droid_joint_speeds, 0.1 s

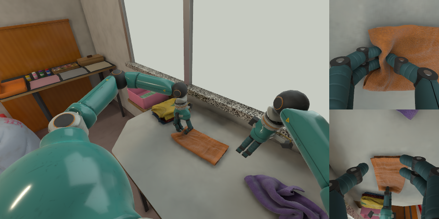R joints 117 75 -64 93 -71 84 41, 580 -179 129, 7 34 -94, -99 -9 -11, 49, tips 0 -34 145, 12 32 147, -12 33 147. L joints 125 62 -87 97 -79 77 -22, 558 120 19, 1 -9 -100, 12 -99 10, 6, tips 0 11 143, 12 -12 145, -12 -12 145. Torso joints 275. Base. Camera 106 -339 598, 49 67 -56, 77 -64 -8

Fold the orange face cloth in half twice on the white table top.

[0.00, 0.00, 0.00, 0.00, 0.00, 0.00, 0.00, 0.61, 0.000, 0.000, 0.000, 0.000, 0.000, 0.000, 0.000, 0.000, 0.000, 0.00, 0.00, 0.00, -0.01, 0.01, 0.01, -0.01, 1.00, 0.000, 0.000, 0.000, 0.000, 0.023, -0.006, 0.000, 0.000, 0.000, 0.000, 0.000, 0.000, 0.00]
